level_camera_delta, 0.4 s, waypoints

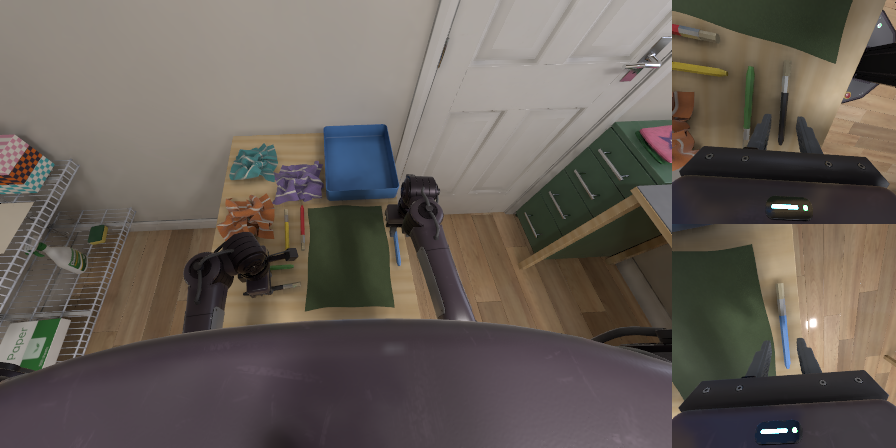R 190 708 366, 0 100 0, 100 0 0, 36. L -184 708 213, 0 100 0, 18 0 -98, 36. Base. Camera 1536, 0 87 49, 100 0 0

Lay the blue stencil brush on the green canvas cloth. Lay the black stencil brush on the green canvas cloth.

R500516501500500500493 L500515500500500500494 B500500500
